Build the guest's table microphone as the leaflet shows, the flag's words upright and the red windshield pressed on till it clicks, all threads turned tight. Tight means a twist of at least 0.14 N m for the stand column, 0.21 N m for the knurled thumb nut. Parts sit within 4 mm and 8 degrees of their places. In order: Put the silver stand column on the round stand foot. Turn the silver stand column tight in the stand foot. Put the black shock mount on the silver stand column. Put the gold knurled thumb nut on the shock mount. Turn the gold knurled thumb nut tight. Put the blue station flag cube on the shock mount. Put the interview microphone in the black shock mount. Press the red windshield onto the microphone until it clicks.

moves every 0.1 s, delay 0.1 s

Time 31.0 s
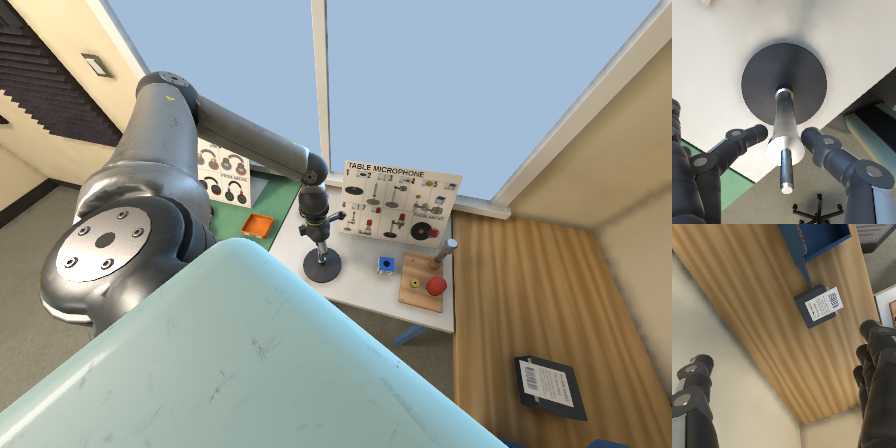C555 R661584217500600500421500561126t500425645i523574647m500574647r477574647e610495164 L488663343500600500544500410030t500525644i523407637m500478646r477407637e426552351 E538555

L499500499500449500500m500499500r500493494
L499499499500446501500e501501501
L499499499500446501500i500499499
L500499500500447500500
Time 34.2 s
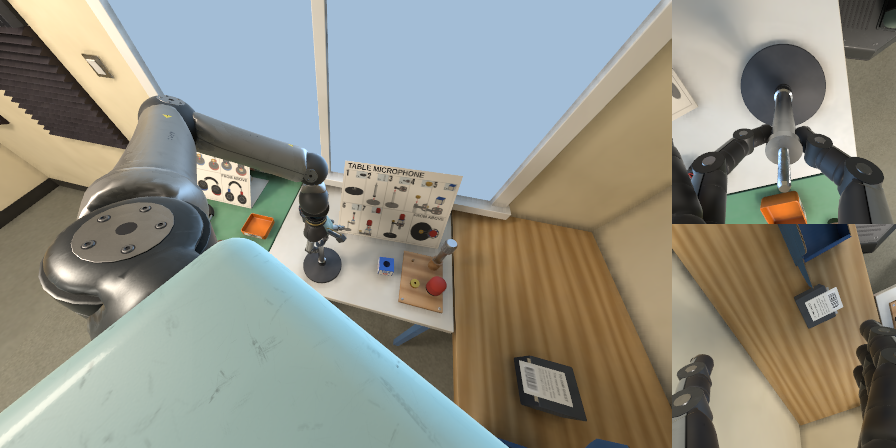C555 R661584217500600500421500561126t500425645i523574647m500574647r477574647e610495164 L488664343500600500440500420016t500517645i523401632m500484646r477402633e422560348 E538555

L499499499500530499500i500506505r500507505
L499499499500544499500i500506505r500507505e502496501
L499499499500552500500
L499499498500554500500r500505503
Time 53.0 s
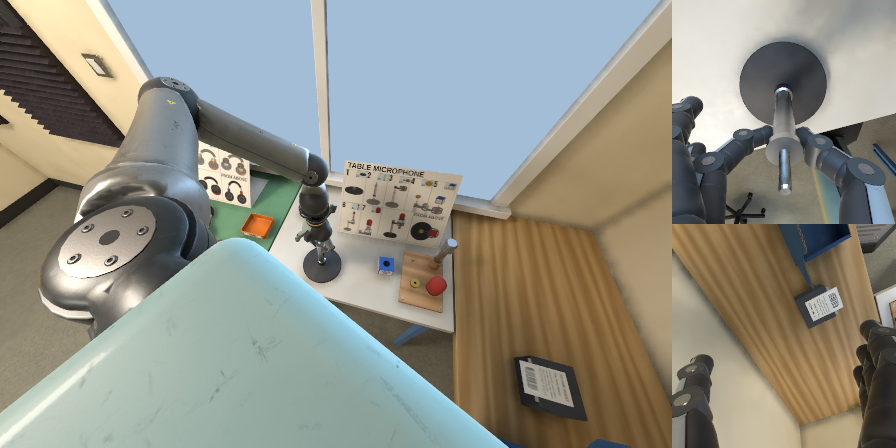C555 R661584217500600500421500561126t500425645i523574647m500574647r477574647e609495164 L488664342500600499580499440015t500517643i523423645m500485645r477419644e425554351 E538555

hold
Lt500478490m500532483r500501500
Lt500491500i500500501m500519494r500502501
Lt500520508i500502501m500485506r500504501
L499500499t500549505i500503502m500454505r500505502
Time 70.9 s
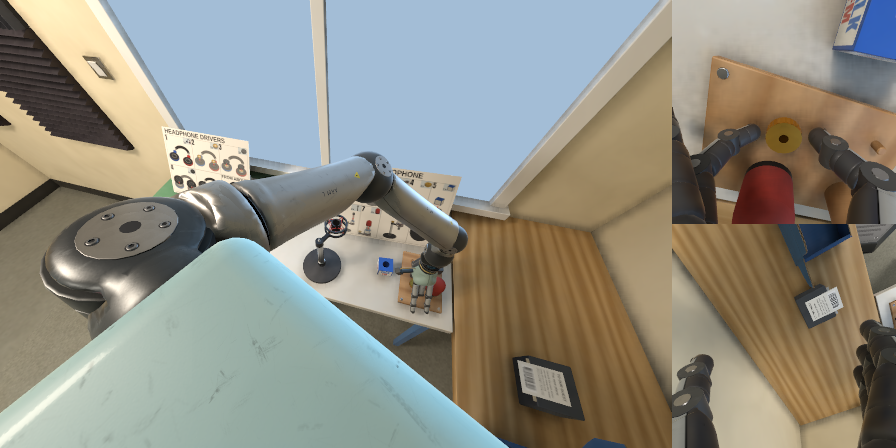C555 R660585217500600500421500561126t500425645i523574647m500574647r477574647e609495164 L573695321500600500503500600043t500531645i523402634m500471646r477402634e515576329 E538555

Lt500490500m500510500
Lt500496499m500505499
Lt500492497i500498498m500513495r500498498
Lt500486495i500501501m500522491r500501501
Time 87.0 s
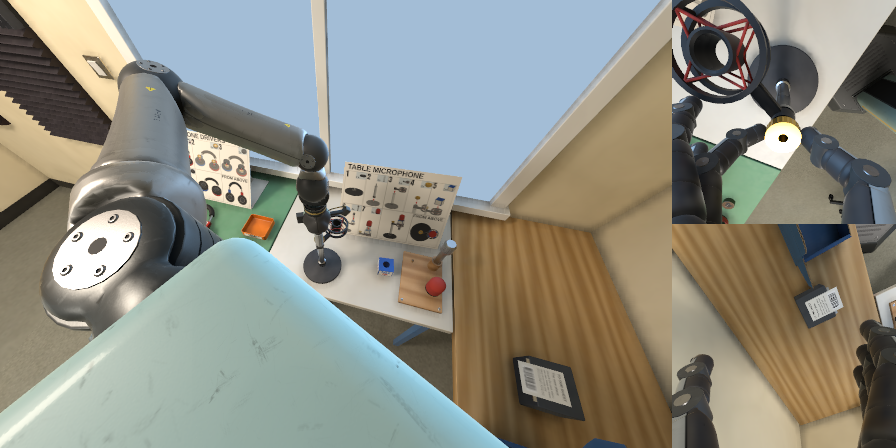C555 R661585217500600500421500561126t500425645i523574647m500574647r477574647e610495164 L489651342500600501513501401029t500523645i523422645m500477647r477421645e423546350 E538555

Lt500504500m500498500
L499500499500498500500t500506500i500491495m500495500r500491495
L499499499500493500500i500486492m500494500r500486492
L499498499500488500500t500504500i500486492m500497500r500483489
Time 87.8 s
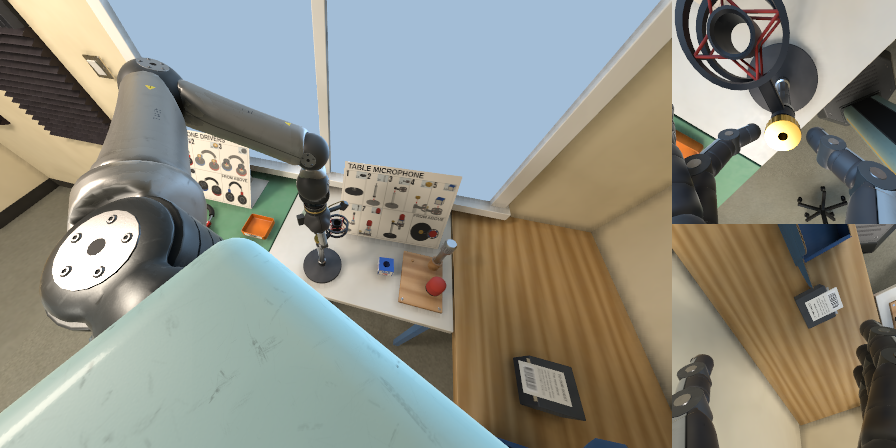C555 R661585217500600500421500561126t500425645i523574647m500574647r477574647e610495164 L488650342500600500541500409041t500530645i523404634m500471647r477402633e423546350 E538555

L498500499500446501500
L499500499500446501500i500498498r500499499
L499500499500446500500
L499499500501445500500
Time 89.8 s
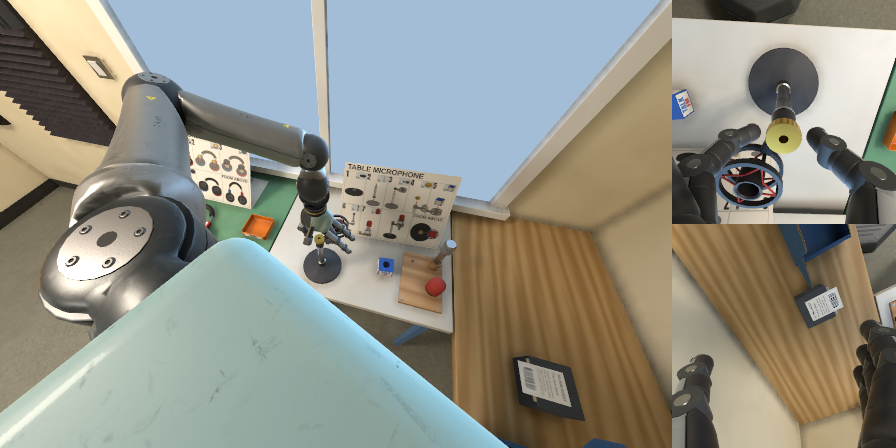C555 R661585217500600500421500561126t500425645i523574647m500574647r477574647e610495164 L488651342500600500402500520041t500530645i523397629m500471647r477398629e421551349 E538555

L499499499500485500500t500495500m500505500
Lt500495500m500505500
L499499499500499500500t500497499i500501501m500506498
L499500500500500500500t500491497i500505504m500516495r500504504
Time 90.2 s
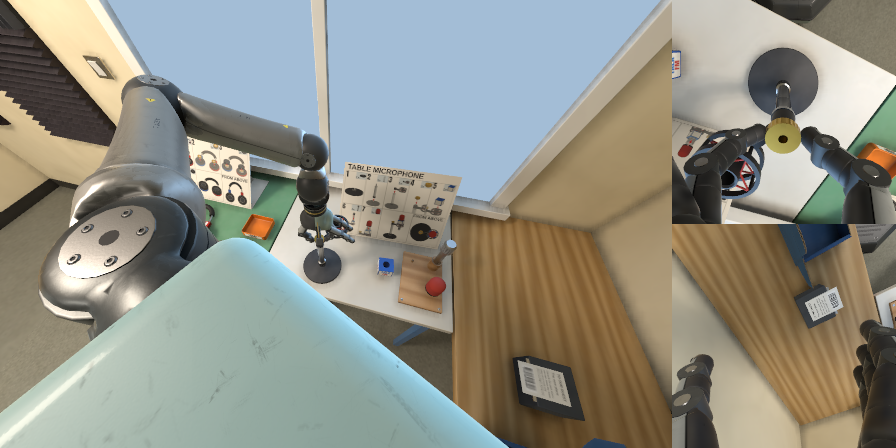C555 R661586217500600500421500561126t500425645i523574647m500574647r477574647e610495164 L488651342500600500400500493029t500523645i523397629m500477647r477398629e421552349 E538555

Lt500485494i500506505m500525490r500506505
Lt500484494i500506505m500526489r500506505
L499499499500503500500t500483494i500506505m500526489r500506505
L499499499500512500500i500506505r500506505e503495502
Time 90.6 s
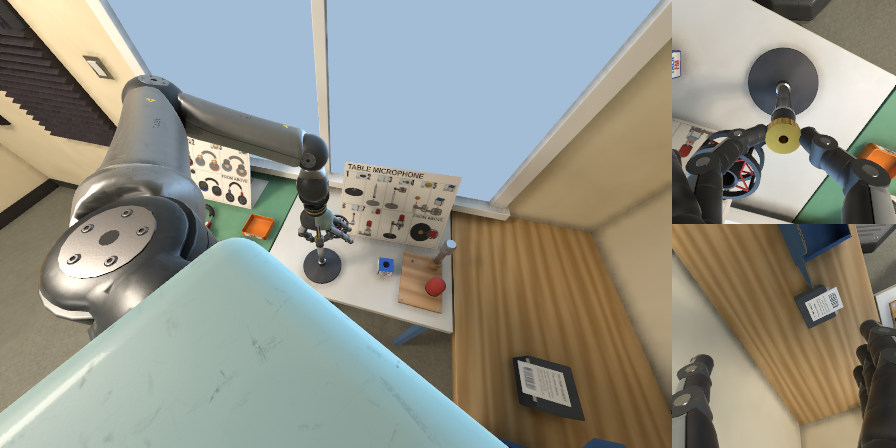C555 R661586217500600500421500561126t500425645i523574647m500574647r477574647e610495164 L488651342500600500400500493025t500522644i523403633m500479646r477403634e421552349 E538555

L499499499500523500500i500507505r500507505
L499499499500536499500t500484494i500507504
L499499499500547499500i500507504
L499499499500550499500i500507504r500504502
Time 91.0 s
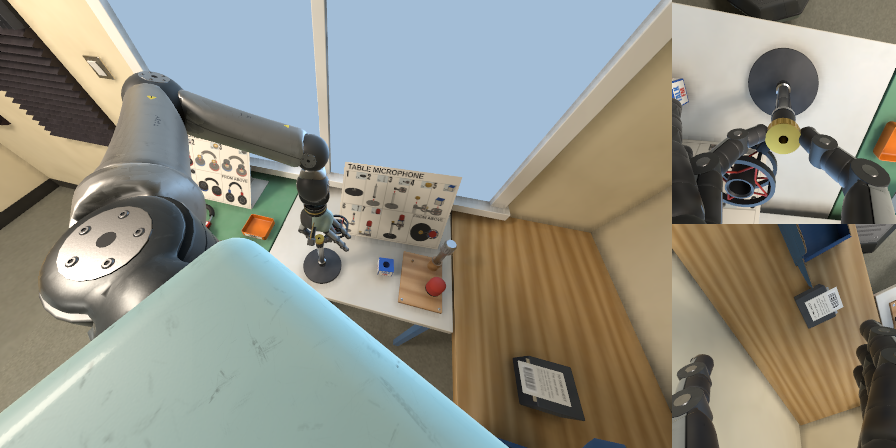C555 R661585217500600500421500561126t500425645i523574647m500574647r477574647e610495164 L488651342500600500404500527025t500522644i523411639m500479646r477410639e421551349 E538555

L499499499500551499500i500507504r500505503e503497501
L499499499500551500500
L500499499500551500500i500504502r500505502
L500499499500552499500
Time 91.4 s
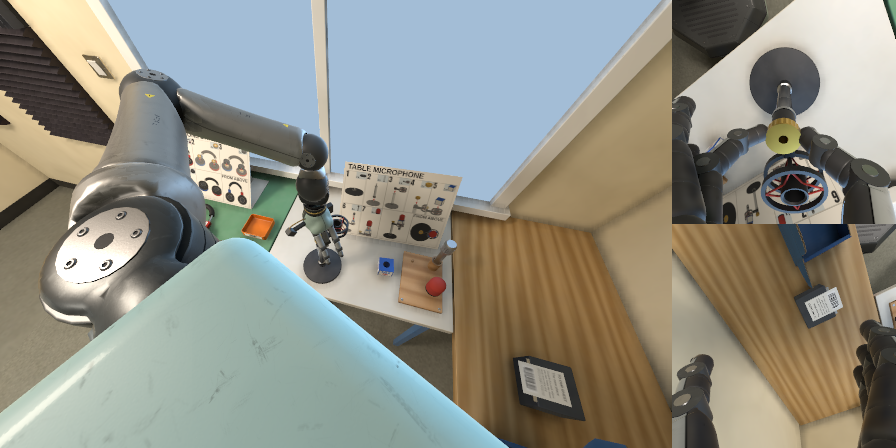C555 R661585217500600500421500561126t500425645i523574647m500574647r477574647e610495164 L488651342500600500449500586025t500522644i523418644m500479646r477415642e422550349 E538555

L499499498500552499500e501497501
L499499498500551499500i500502501r500504502
L500499498500550499500
L500499498500551500500
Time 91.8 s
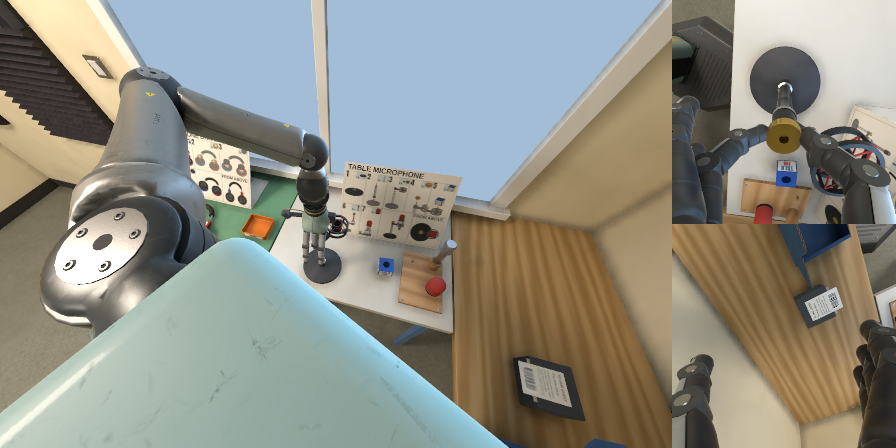C555 R661585217500600500421500561126t500425645i523574647m500574647r477574647e610495164 L488651342500600500525500597025t500522644i523420645m500480646r477419644e422549349 E538555

L499499498500552500500e505496502
L499499498499551499500
L499499497499551499500
L499499497500551499500
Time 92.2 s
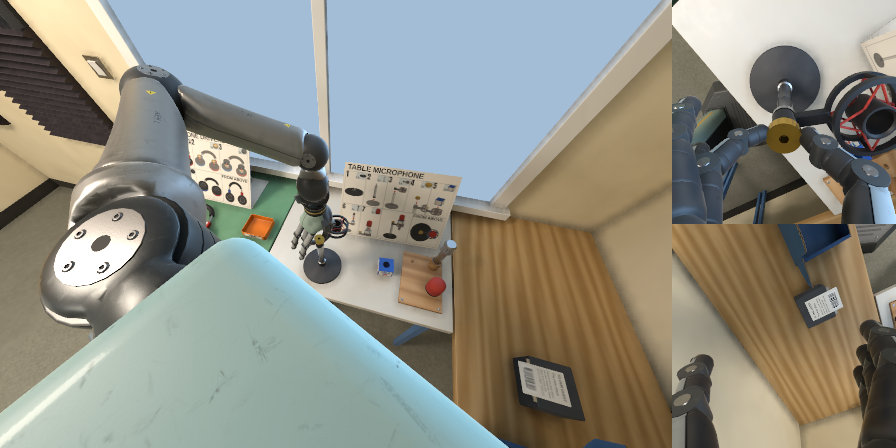C555 R661585217500600500421500561126t500425645i523574647m500574647r477574647e610495163 L488651342500600500586500551025t500522644i523422645m500480646r477422645e422549349 E538555

L499499497500551499500e503497501
L499499497500551500500
L498499497500552500500
L498499497499551500500
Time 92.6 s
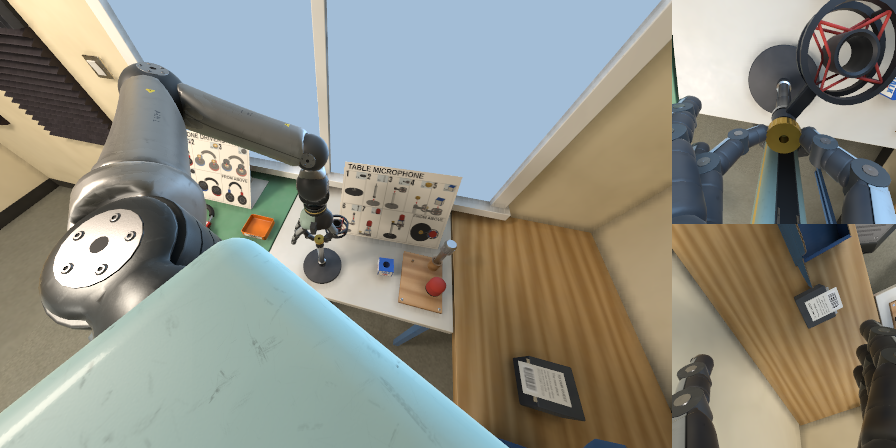C555 R661585217500600500421500561126t500425645i523574647m500574647r477574647e610495163 L489651342500600500597500477025t500522644i523422645m500479646r477422645e423548349 E538555

L498499497499552499500e503495501
L498499497500552499500
L498499498500549499500t500488496m500518493
L498499498500539500500t500497499m500506499
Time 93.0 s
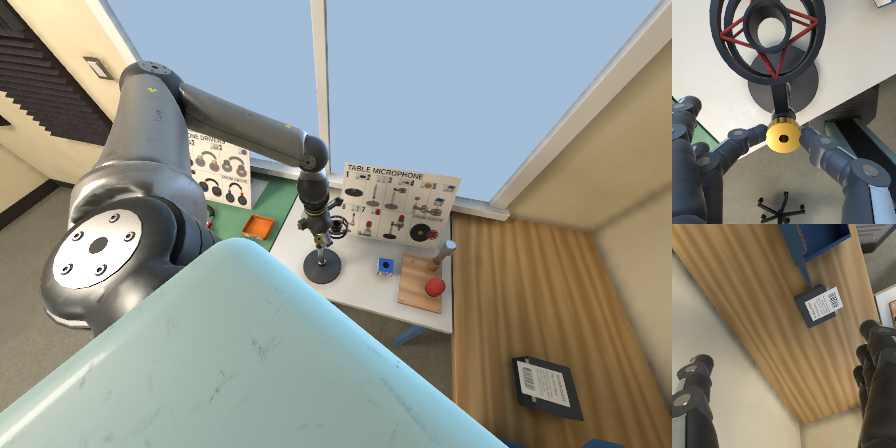C555 R661586217500600500421500561126t500425645i523574647m500574647r477574647e610495163 L489652342500600500552500415025t500522644i523422645m500479646r477422645e423547349 E538555

L498499498500528500500t500501500m500500501
L498499498499514500500m500500499
L498500499499504500500t500501500m500500499
Lt500501500
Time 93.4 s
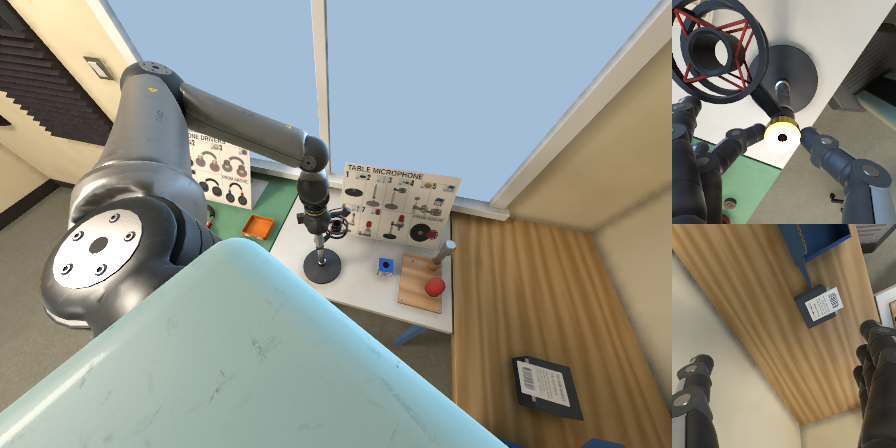C555 R661586217500600500421500561126t500425645i523574647m500574647r477574647e610495164 L488652342500600500512500401029t500523645i523422645m500476647r477422645e423547350 E538555

Lt500504500m500498500
Lt500507500i500491495m500495500r500491495
L499499499i500486492m500494500r500486492
Lt500504500i500482488m500497500r500486492
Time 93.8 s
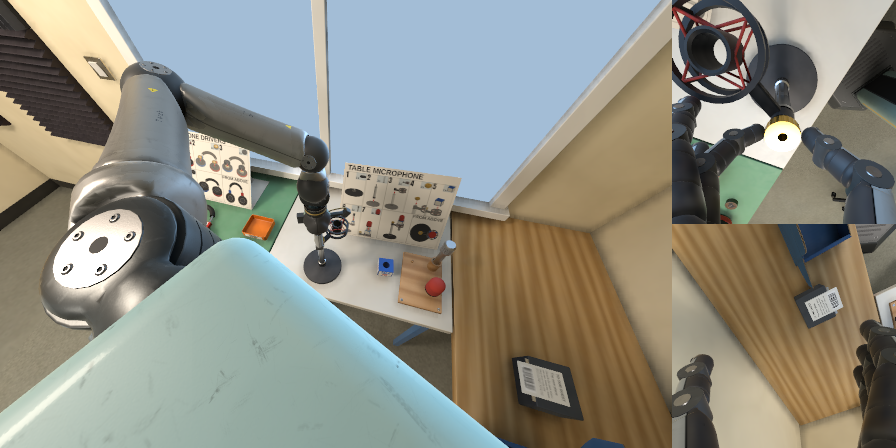C555 R661586217500600500421500561126t500425645i523574647m500574647r477574647e610495164 L488652342500600500511500401034t500526645i523420644m500474647r477421644e423548350 E538555

L499500499i500487491r500487491
Li500489492r500489492
Lr500491493
Li500496497
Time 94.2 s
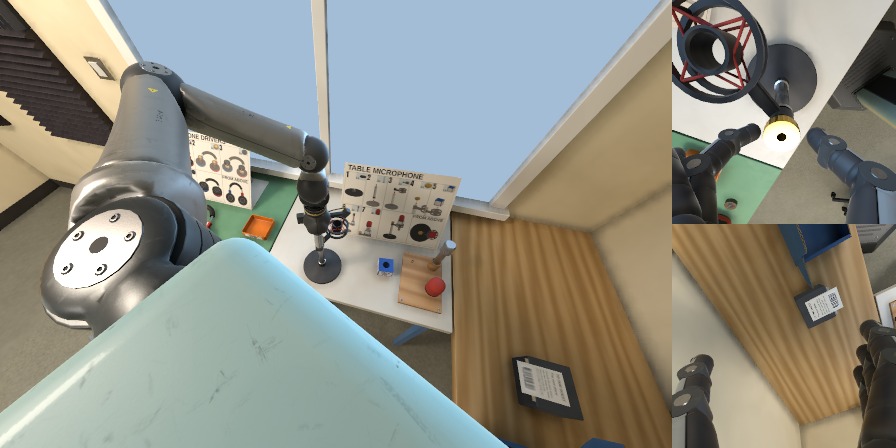C555 R661586217500600500421500561126t500425645i523574647m500574647r477574647e610495164 L488652342500600500511500401041t500530645i523401633m500471647r477404634e423548350 E538555

hold
L499499499501496500500r500498499
L499498500501491500500
L499498500500484500500
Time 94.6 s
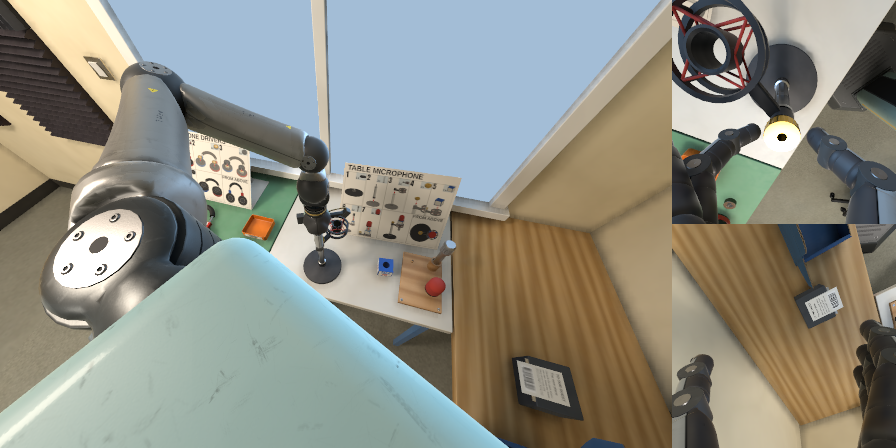C555 R661586217500600500421500561126t500425645i523574647m500574647r477574647e610495164 L488652342500600500514500401041t500530645i523398629m500471647r477398629e423548350 E538555

L499499500500478500500
Re500500502 L499500500500467500500e501499500
L499500499500455500500r500498498
L500499499501448500500
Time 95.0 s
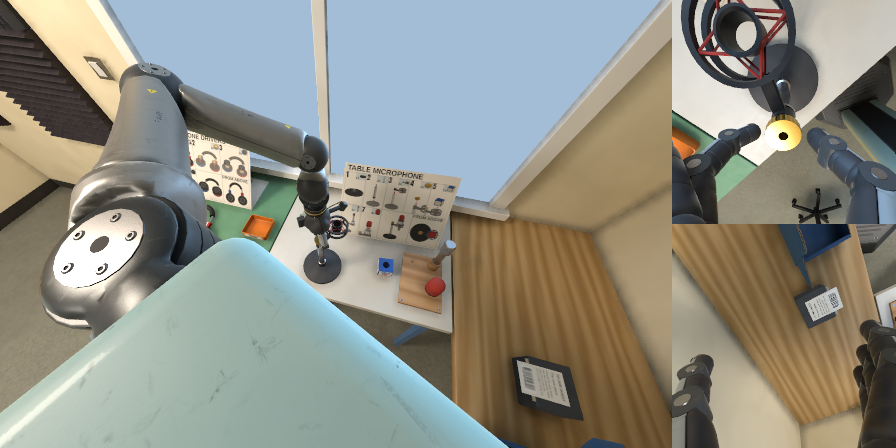C555 R661586217500600500421500561126t500425645i523574647m500574647r477574647e610495164 L488652342500600500547500412041t500530645i523398629m500471647r477399631e423548350 E538555

L499499499501446500500
Re500500502 L499499499500446500500e501501500
L499499500500446500500
L500499500500447501500
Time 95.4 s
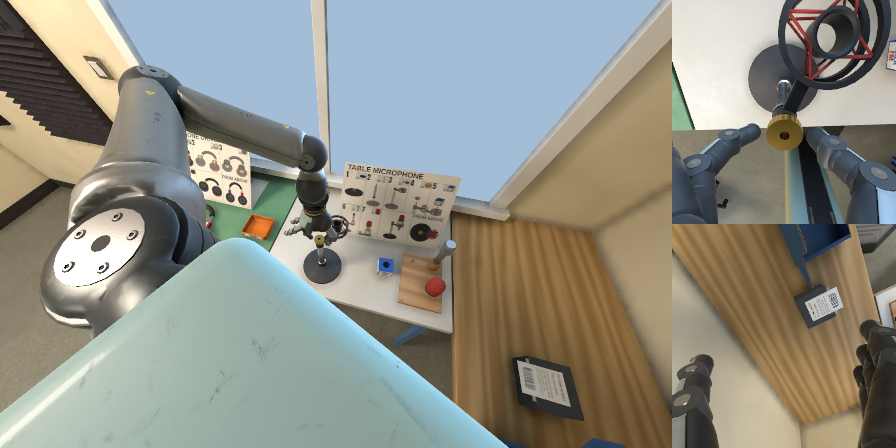C555 R661586217500600500421500561126t500425645i523574647m500574647r477574647e610495164 L488651342500600501596500473041t500530645i523398629m500471647r477399631e422548349 E538555

L499500499500446501500
L499500499500446500500e501501501
Re502503501 L499500499500447500500
L500499500500446500500
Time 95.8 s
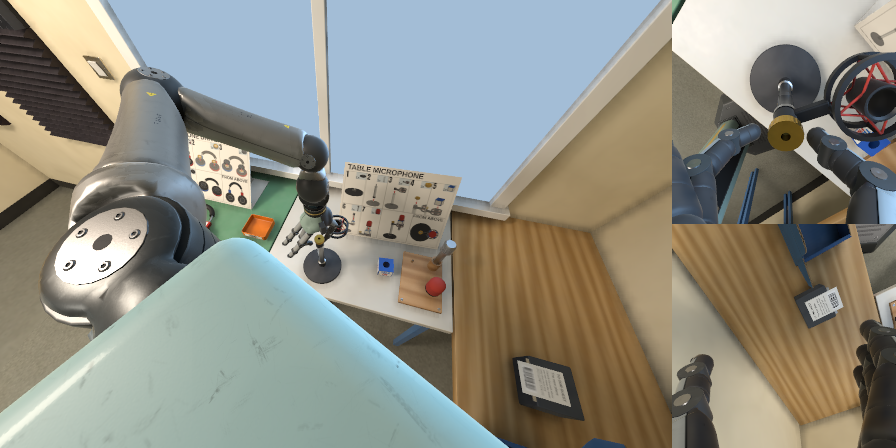C555 R661586217500600500421500561126t500425645i523574647m500574647r477574647e610495164 L488651342500600501586500551041t500530645i523398629m500471647r477399631e422549349 E538555

L499499499500445500500
L499499499500446500500e501500501
L499500500500446501500
L499499500500447501500
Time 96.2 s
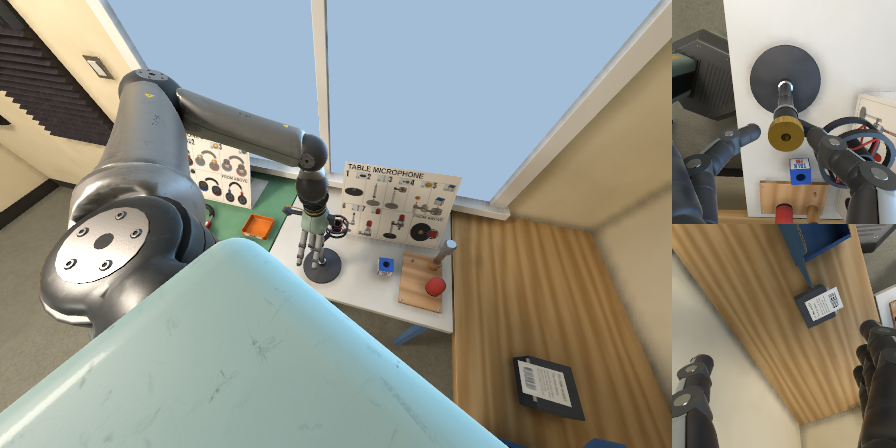C555 R661585217500600500421500561126t500425645i523574647m500574647r477574647e610495164 L488651342500600501521499598041t500530645i523398629m500471647r477399631e421550349 E538555

L499500499500446500500
L499500499500446500500e500500501
L499499499500446500500
L499499500500447500500
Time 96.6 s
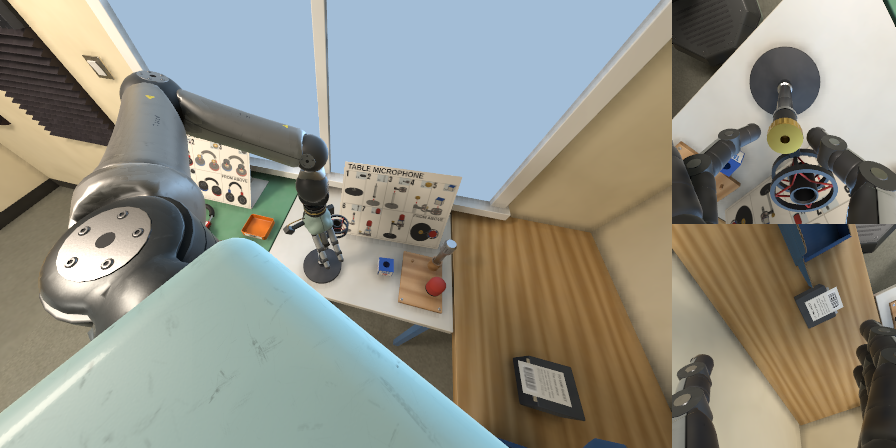C555 R661585217500600500421500561126t500425645i523574647m500574647r477574647e610495164 L488651342500600501443500582041t500530645i523398629m500471647r477399631e421550349 E538555

L499500499500446500500r500498498
L499499500500453500500t500497500m500504500e502501500
L499499499500465500500t500493500m500507500
L500500499500479500500t500490500
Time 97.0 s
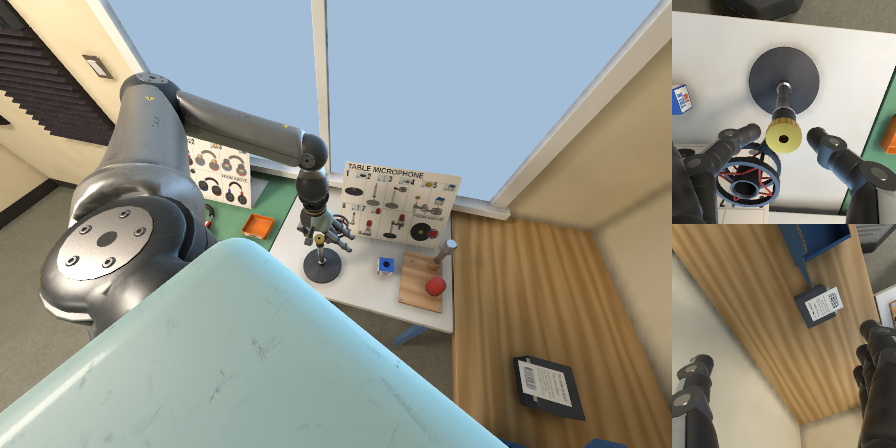C555 R661585217500600500421500561126t500425645i523574647m500574647r477574647e610495164 L488651342500600501402500518040t500530645i523398629m500472647r477400631e421551349 E538555

L499500499500491500500t500496500m500505500
Lt500496500m500505500
Lt500497499m500508498r500498498
Lt500490497i500503503m500517494r500501501
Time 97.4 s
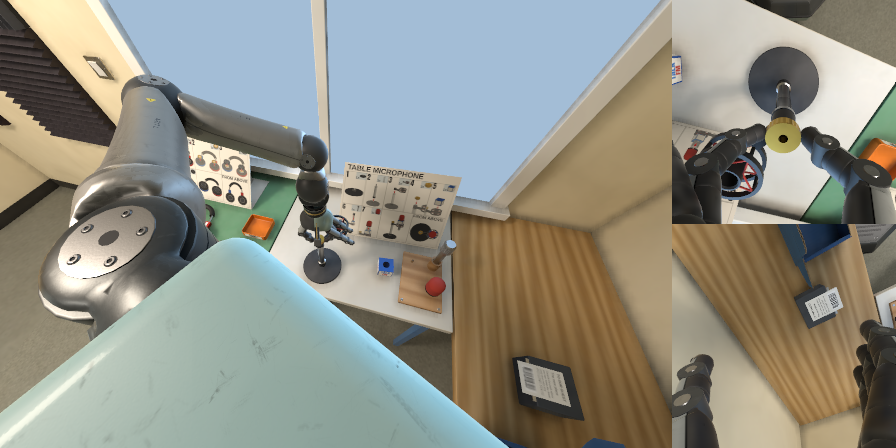C555 R661586217500600500421500561126t500425645i523574647m500574647r477574647e610495164 L488651342500600501400500499029t500524645i523398629m500477647r477400631e421552349 E538555

L499500500500508500500t500484494i500506505m500525489r500504503
L499500500500519500500t500484494i500508506m500525489r500507505
L499499500500532500500t500483494i500506505m500526489r500507505
L499499500500545500500i500506505r500507505e503496502
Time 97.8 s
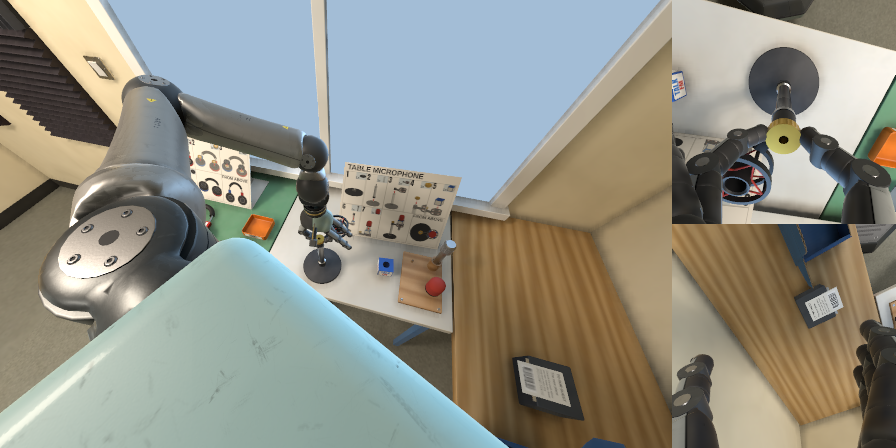C555 R661586217500600500421500561126t500425645i523574647m500574647r477574647e610495164 L488651342500600501402500518026t500522644i523404635m500479646r477406636e421552349 E538555

L499499500500553500500i500507505m500525490r500507504
L500499500500556499500i500505504r500507504
L500499500500556499500i500503502r500507504e501496501
L500499499500555499500i500503502r500507504
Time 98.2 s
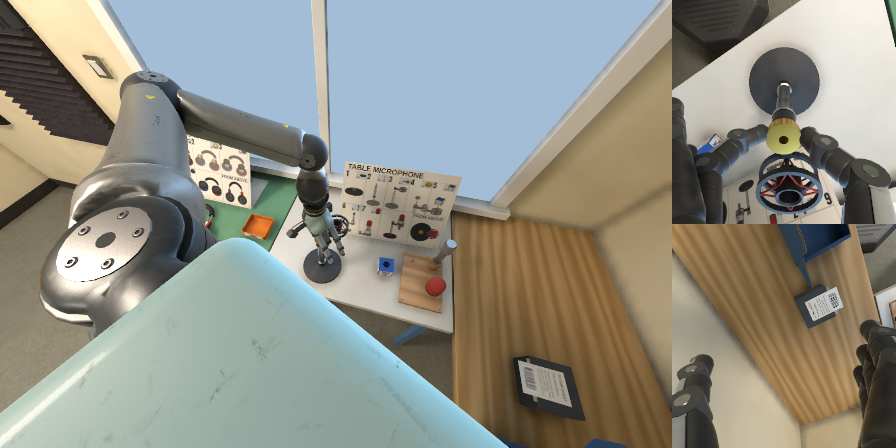C555 R661585217500600500421500561126t500425645i523574647m500574647r477574647e610495164 L488651342500600500444500583025t500522644i523411640m500479646r477414641e421551349 E538555

L500499499500554500500
L500499499500555500500
L500499498500555499500r500503501
L500499498500556499500e502496501
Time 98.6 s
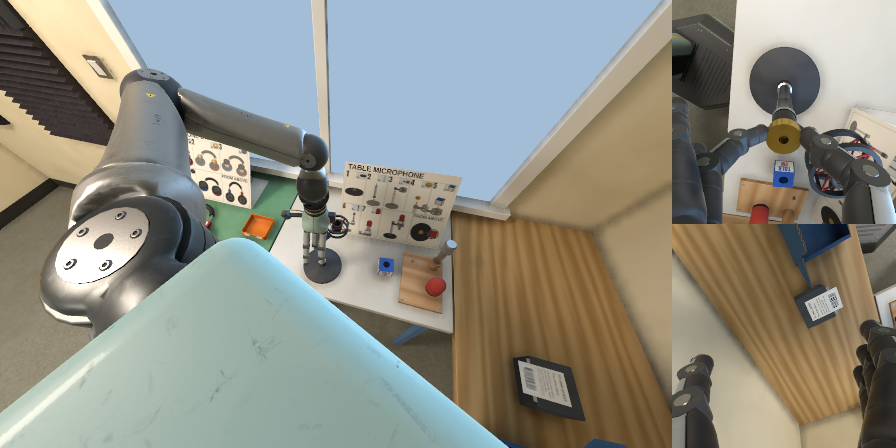C555 R661585217500600500421500561126t500425645i523574647m500574647r477574647e610495164 L488651342500600500523500597025t500522644i523413641m500479646r477420644e422550349 E538555

L500499498500555499500
L500499497500554500500
L500499497500555500500
L500499497500555499500e503496501
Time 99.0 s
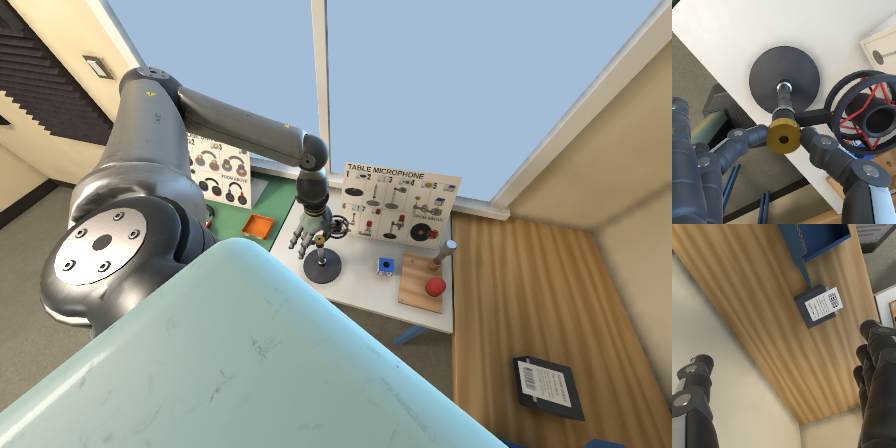C555 R661586217500600500421500561126t500425645i523574647m500574647r477574647e610495163 L488651342500600501587500548025t500522645i523413641m500479646r477422645e422549349 E538555

L499499497500556499500
L499499496500555500500
L499499496500555500500
L498499497499555500500e503498501
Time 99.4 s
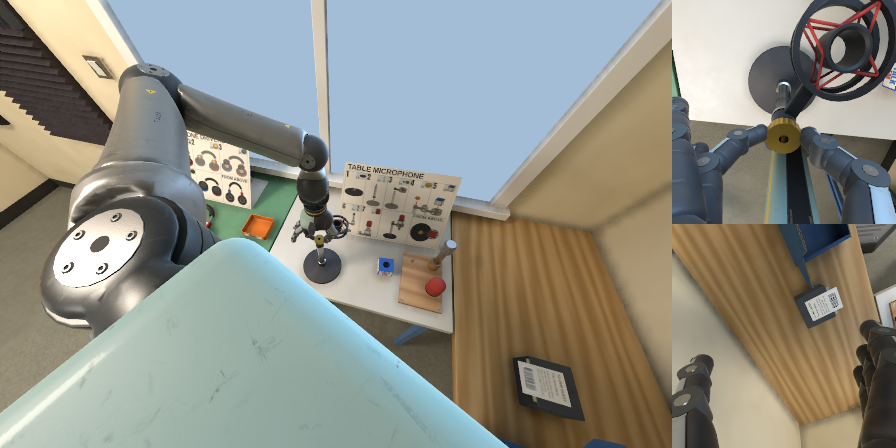C555 R661586217500600500421500561126t500425645i523574647m500574647r477574647e610495163 L489651342500600501594500467026t500522645i523413641m500479646r477422645e422548349 E538555

L498499497499555500500
L498499497500555500500t500484494m500524490r500501500
L497499497500549499500t500492497m500512496e501496500
L497499497500537500500t500501500m500501500r500499500
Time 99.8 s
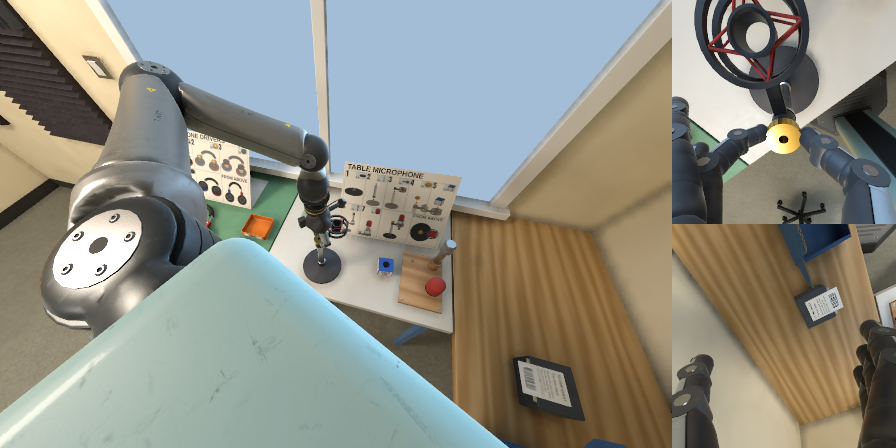C555 R661585217500600500421500561126t500425645i523574647m500574647r477574647e610495163 L489651342500600501540501408026t500522644i523413641m500479646r477422645e423547349 E538555

L497499498500522500500m500499500r500499500
Lt500501500
Lt500501500
L499500499t500502500m500500499
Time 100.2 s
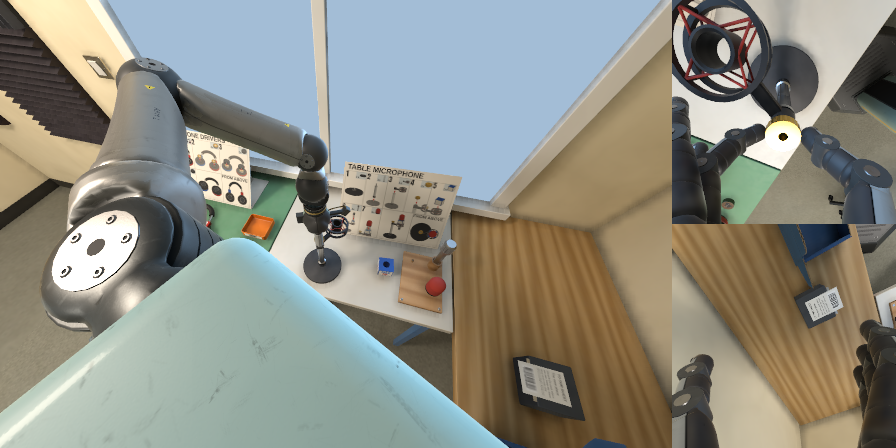C555 R661585217500600500421500561126t500425645i523574647m500574647r477574647e610495164 L488651342500600501514501401030t500524645i523413641m500476647r477421645e423546350 E538555

Lt500505500i500498499m500496499r500497499
L499500499499497500500t500505500i500492494m500494500r500487493
L498500499499492501500t500504500i500489492r500485491
L498500499500485501500m500498500r500484489
L499500499500479500500r500488491
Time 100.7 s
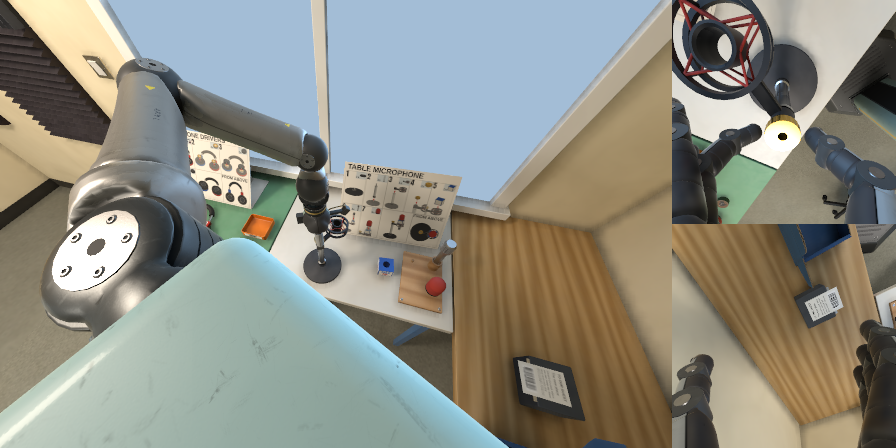C555 R661585217500600500421500561126t500425645i523574647m500574647r477574647e610495164 L488651342500600500520500402039t500529645i523408638m500472646r477411640e423546350 E538555

L500499499500469500500t500501500i500496496r500491493
L499499499500457500500i500496496
L499500499500449501500e501500500
L499500500500448501500i500494495
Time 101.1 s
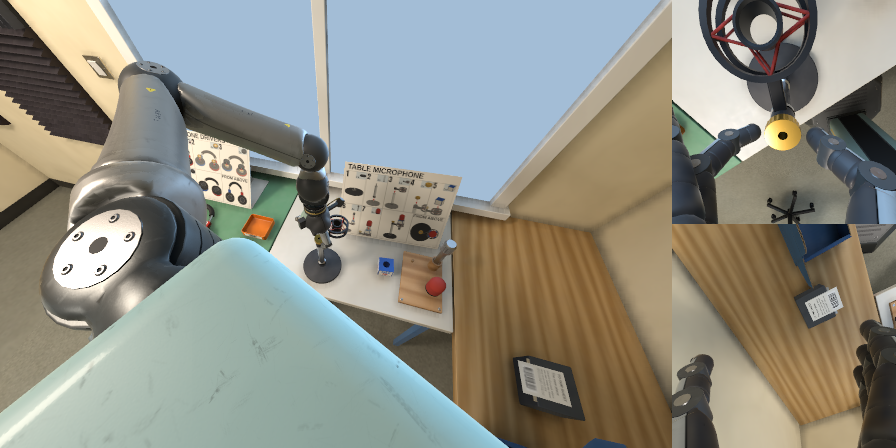C555 R661585217500600500421500561126t500425645i523574647m500574647r477574647e610495164 L488651342500600500563500422041t500530645i523403634m500471646r477399630e422548349 E538555

L500499500501447501500r500499499
L499499499501447501500
Re501500502 L499499499500447501500e501500500
L499499500500446500500
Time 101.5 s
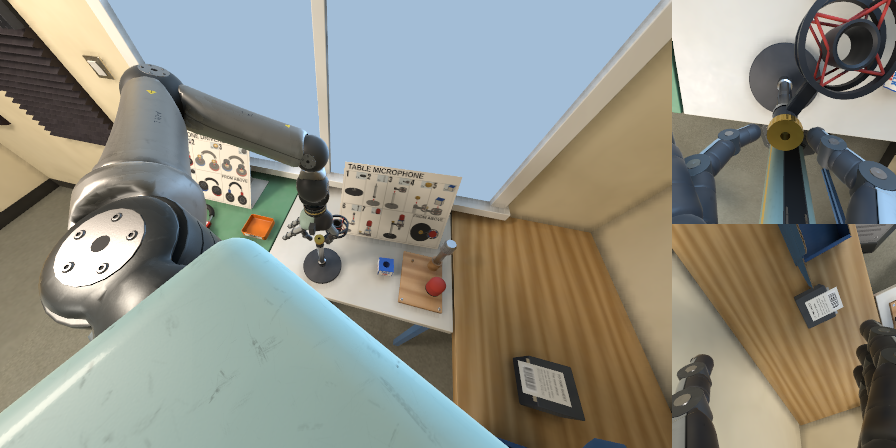C555 R661585217500600500421500561126t500425645i523574647m500574647r477574647e610495164 L488651342500600500600500490041t500530645i523398630m500471646r477398629e422549349 E538555

L499500500500446501500
L499500499500447501500
Re501500501 L500500499500447501500e502500501
L499499500501446501500
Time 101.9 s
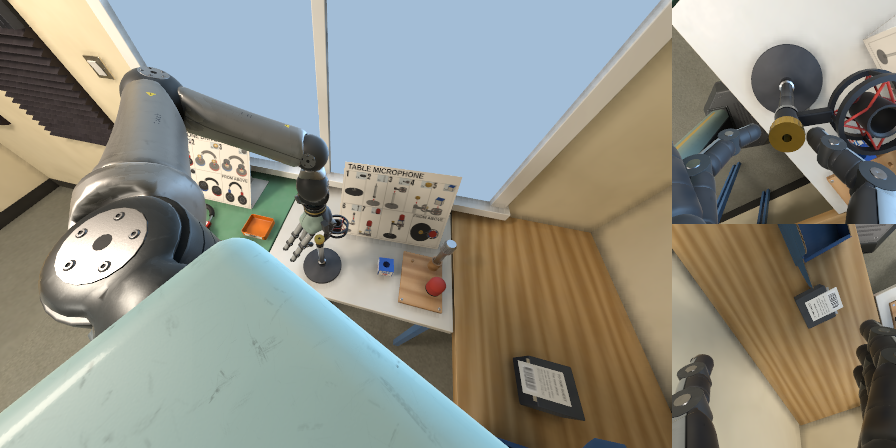C555 R661585217500600500421500561126t500425645i523574647m500574647r477574647e610495164 L488651342500600499576501565041t500530645i523397629m500471646r477397629e422550349 E538555

L499499500501446501500
L499499499500447501500
L499500499500447501500e500501501
L499500500500447500500
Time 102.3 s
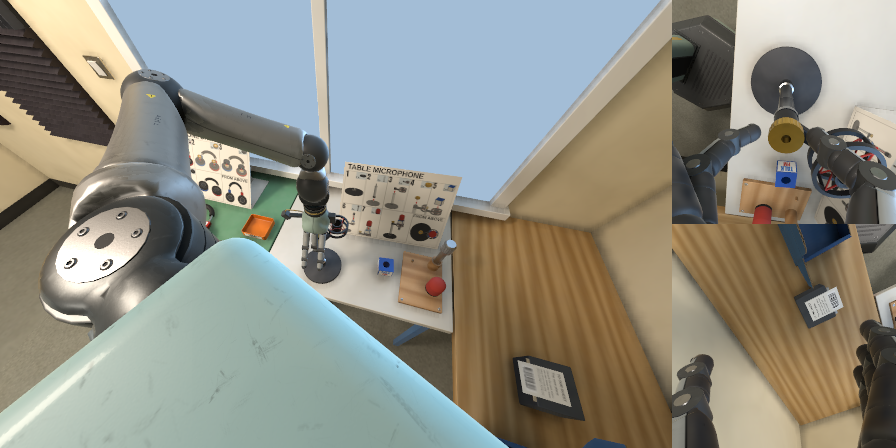C555 R661585217500600500421500561126t500425645i523574647m500574647r477574647e610495164 L488651342500600500504500600041t500530645i523397629m500471646r477397629e422550349 E538555

L499500500500447500500
L499499499500447501500e502501501
L499499499500448501500
L499499499500447501500
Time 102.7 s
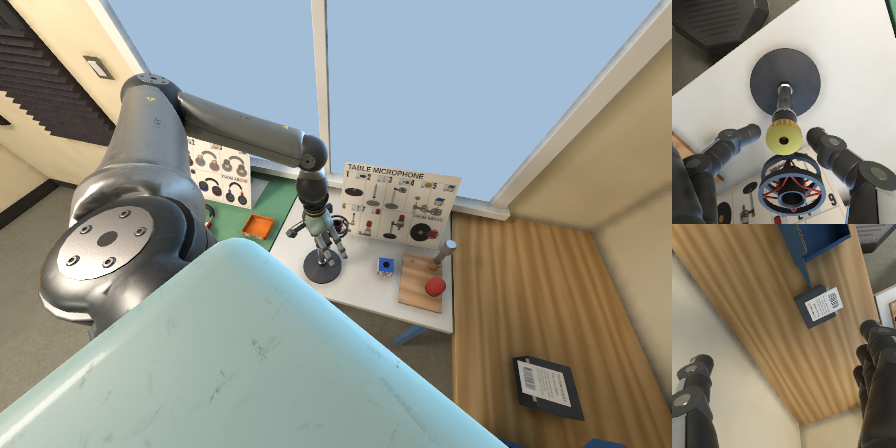C555 R661586217500600500421500561126t500425645i523574647m500574647r477574647e610495164 L488651342500600499431500573041t500530645i523397629m500471646r477397629e421551349 E538555

L499499499500453501500t500497500m500503500
L499500500500464501500t500493500m500506500e503498502
L499500500501476500500t500490500m500509500
Lt500495500m500504500
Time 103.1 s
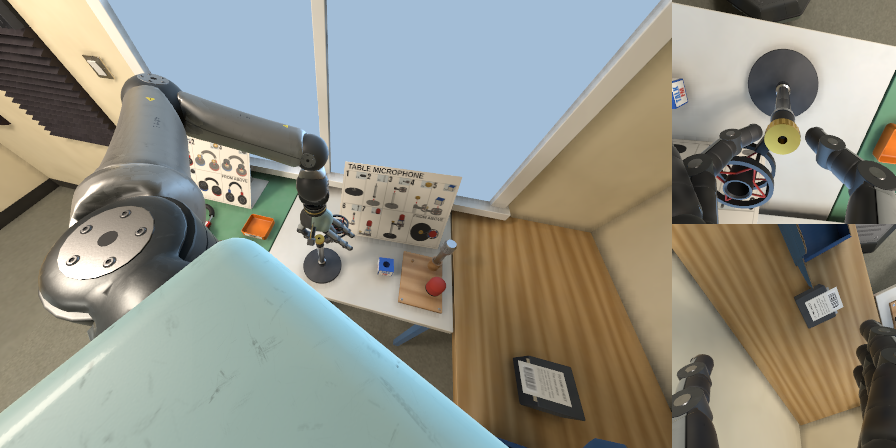C555 R661585217500600500421500561126t500425645i523574647m500574647r477574647e610495164 L488651342500600499401500512036t500528645i523397629m500474646r477397629e421551349 E538555

L499499499500498500500t500495500m500499500
Lt500497499m500506498r500501501
Lt500491497i500503502m500517495r500505504
L500499499500506500500t500486494i500506505m500526490r500506505
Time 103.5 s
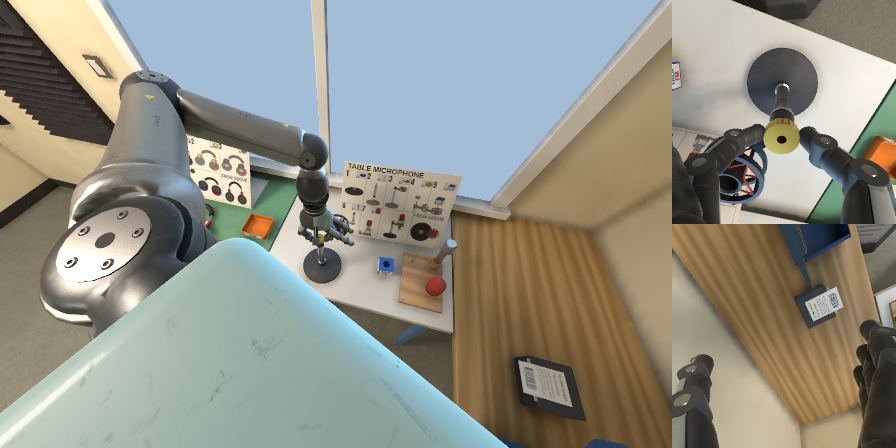C555 R661585217500600500421500561126t500425645i523574647m500574647r477574647e610495164 L488651342500600500400500503028t500522645i523398629m500477646r477398629e421550349 E538555

L499499499500517500500t500485494i500506505m500526490r500506505
L499499499500531499500t500484494i500506505m500526490r500506505
L499499499500544499500i500506505r500506505
L499499499500551499500i500507505m500525490r500507505
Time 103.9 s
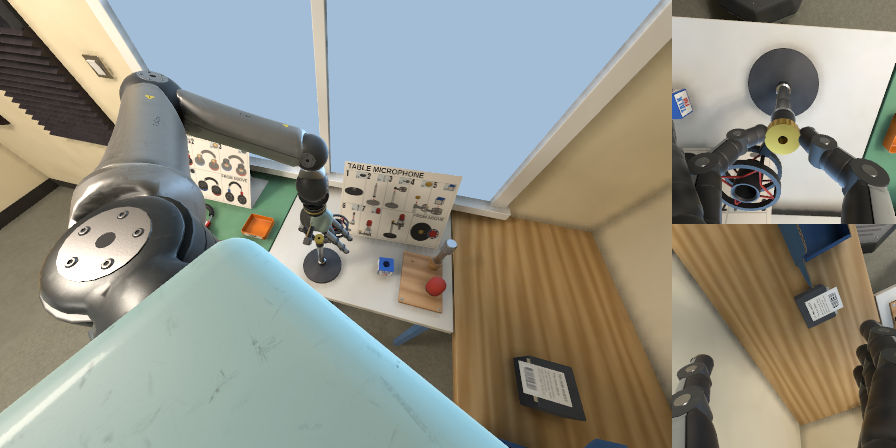C555 R661585217500600500421500561126t500425645i523574647m500574647r477574647e610495164 L488651342500600500407500536025t500521644i523405635m500479646r477405636e421551349 E538555

L499499499500554499500i500507504r500507504e503495501
L499499499500554499500
L500499499500554500500i500505503r500506503
L500499498500553500500i500507504r500507504
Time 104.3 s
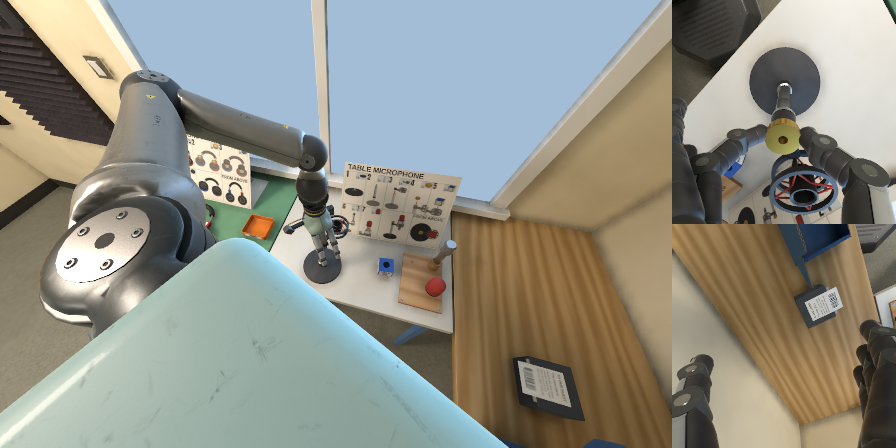C555 R661586217500600500421500561126t500425645i523574647m500574647r477574647e610495163 L488652342500600500462500592025t500521644i523413640m500479646r477413640e421550349 E538555

L499499498500554499500
L499499498499554499500r500506503e502497501
L499499497499554499500
L499499497500555499500i500502501
